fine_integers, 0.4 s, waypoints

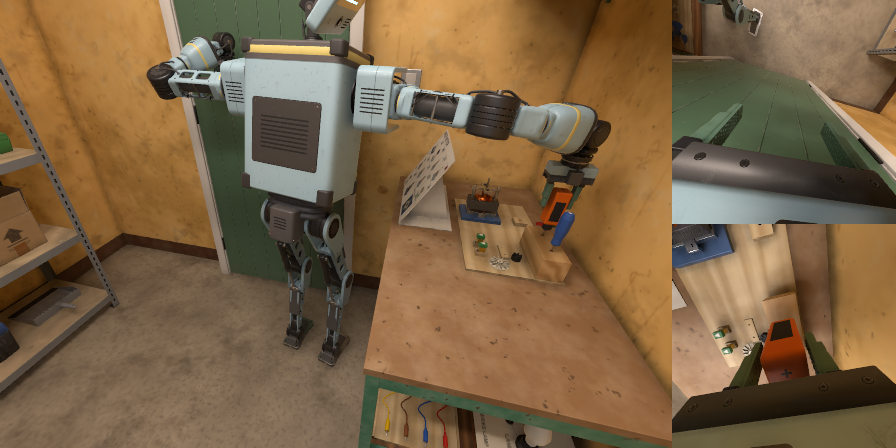R 83 -786 191, 1 0 -100, 21 -98 0, 56. L 191 515 368, 1 0 -100, -26 96 0, 110. Base. Camera -931 -560 602, 77 37 -52, 45 -90 1
8345,-78644,19127,31227,3370,127,5581,19143,51511,36815,-4150,31028,11,11000,0,0,0

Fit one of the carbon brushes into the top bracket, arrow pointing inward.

8221,-78053,26947,31124,4174,136,3381,19141,51527,36813,-4150,31026,7,11000,-9,-2,0
